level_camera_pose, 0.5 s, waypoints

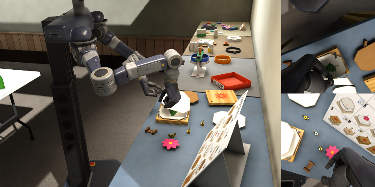R 78 609 1147, -57 74 36, 63 67 -39, 9, tips 15 30 125, 15 64 126, 7 43 74, -10 40 66, -22 39 59. L 88 676 1409, 96 27 -8, 28 -95 14, 0, tips 15 -39 125, 17 -51 125, 6 -45 64, -10 -42 57, -21 -41 52. Base. Camera 1658, -2 44 90, 100 5 0
R520652537443574536563567461009t500500500i500500500m500500500r500500500l500500500 L522669602596527492528405514000t500500500i500500500m500500500r500500500l500500500 B500500500

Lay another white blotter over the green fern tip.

L525671602587547486549418529000t501491497i501506497r500501500l500501500
